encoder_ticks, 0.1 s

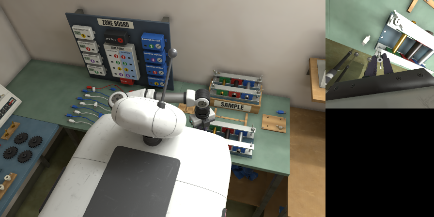R joints -57 96 81 136 76 90 61, 548 -77 961, -6 -4 -100, 63 -78 -1, 17. Torso joints 643. Base. Camera -195 -189 2034, 60 24 -76, 29 -95 -8
1401,3139,2970,3599,2909,3074,2741,17,643,0,0,2048

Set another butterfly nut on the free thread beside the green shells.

1401,3135,2981,3602,2921,3069,2741,0,643,0,0,2048
